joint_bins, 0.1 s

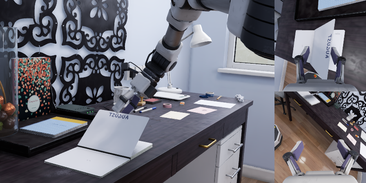R joints 127 36 77 43 -63 26, 642 -354 1003, 29 81 -51, 91 -7 42, 96. L joints 108 -3 60 -46 -57 -100, 701 350 870, 4 62 -79, 75 -54 -38, 64. Torso joints 636. Camera -363 568 1112, 96 -24 -16, -24 -97 5

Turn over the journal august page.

127 128 127 128 128 128 255 129 128 129 128 128 128 169 128
